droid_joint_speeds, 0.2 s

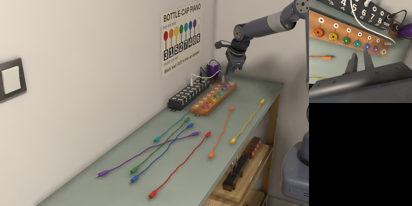R joints 31 25 86 -1 47 -66, 498 -268 941, 32 -20 -92, 52 -78 35, 20. Torso joints 398. Base. Camera 30 1211 1467, 46 -80 -40, -87 -49 -2

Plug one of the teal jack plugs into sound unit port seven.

[-0.57, -0.15, 0.20, -0.79, 0.14, 0.50, 0.82, 0.000, 0.000, 0.000, 0.00]
